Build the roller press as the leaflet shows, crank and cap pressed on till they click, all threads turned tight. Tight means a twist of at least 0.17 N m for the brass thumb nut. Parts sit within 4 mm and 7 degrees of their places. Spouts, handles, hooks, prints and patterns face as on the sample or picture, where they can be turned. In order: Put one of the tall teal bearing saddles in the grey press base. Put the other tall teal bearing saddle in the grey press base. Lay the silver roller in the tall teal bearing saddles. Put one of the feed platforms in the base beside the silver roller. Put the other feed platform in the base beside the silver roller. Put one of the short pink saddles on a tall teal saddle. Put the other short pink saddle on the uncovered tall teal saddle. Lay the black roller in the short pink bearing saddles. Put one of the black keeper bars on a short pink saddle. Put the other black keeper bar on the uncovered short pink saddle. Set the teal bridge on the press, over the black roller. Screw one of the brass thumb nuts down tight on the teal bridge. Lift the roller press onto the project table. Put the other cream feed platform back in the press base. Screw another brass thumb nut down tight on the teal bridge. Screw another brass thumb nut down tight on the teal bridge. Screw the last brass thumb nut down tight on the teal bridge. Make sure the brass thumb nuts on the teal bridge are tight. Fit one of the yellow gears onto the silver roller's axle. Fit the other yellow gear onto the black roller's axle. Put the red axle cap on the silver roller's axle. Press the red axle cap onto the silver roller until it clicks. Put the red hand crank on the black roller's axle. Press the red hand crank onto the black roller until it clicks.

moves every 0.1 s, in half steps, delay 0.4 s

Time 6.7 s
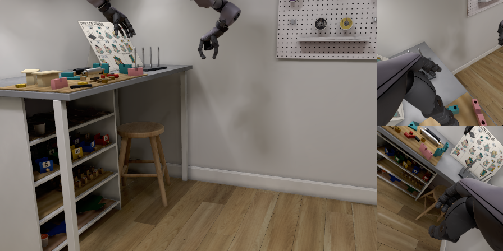C514 R522523694500600500409500542037t515519624i523572626m505572625r489540566l473538560e509453620 L422495707530593478448497415096t515512623i526395624m505394625r484394622l460398603e363424627

L500500500500502500500
hold
hold
hold
B500500503
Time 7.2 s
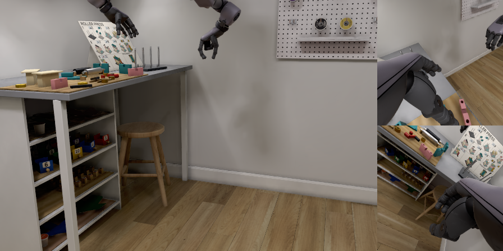C514 R522523694500600500409500542033t515523624i523571625m505571625r489540566l473538560e509453619 L425495701534591475446497416096t515512623i526395624m505394625r484394622l460398603e367423623

B500501509
B500502517
B500502525
B500502532
B499503539
B499504548
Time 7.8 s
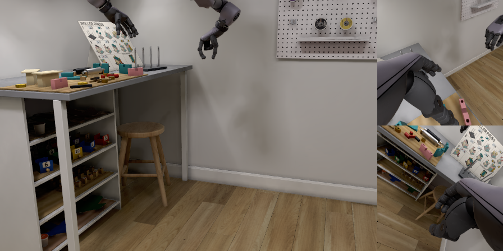C514 R522523695500600500409500541033t515522624i523571625m505571625r489540566l473538560e509453620 L425495701534591475446497416096t515512623i526395624m505394625r484394622l460398603e367423622

B499505554
B500505560
B500506566
B499506569
B499506575
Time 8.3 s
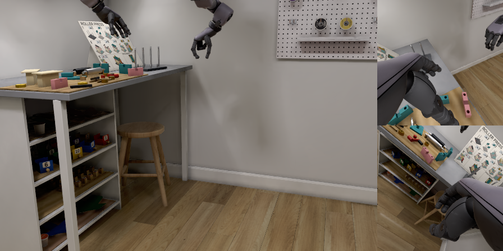C514 R513523703500600500404500529033t515522624i523571625m505571625r489540566l473538560e510453627 L416495696537591480458497409096t515512623i526395624m505394625r484394622l460398603e369423611

B499506579
B499507581
B499507583
B499507583
B499507584
